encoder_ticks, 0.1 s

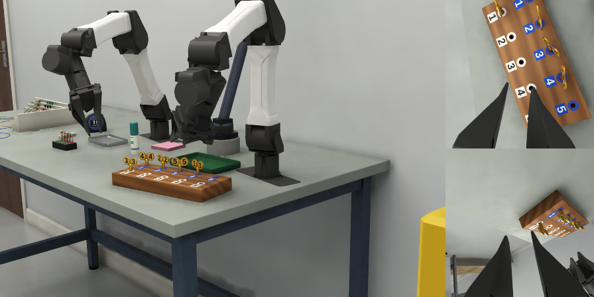R joints 32 28 74 59 57 -39, 399 -8 114, -5 61 -79, -96 17 20, 28. L joints -26 -1 113 71 61 49, 312 299 132, 18 -45 -87, -94 17 -28, 28. Camera 990 1559 429, -52 -82 -22, -84 54 -2
2409,2372,2886,2715,2696,1609,28,1749,2032,3329,2860,2740,2611,28

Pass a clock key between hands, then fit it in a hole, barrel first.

2434,2406,2856,2703,2664,1554,28,1713,1987,3383,2848,2712,2663,28
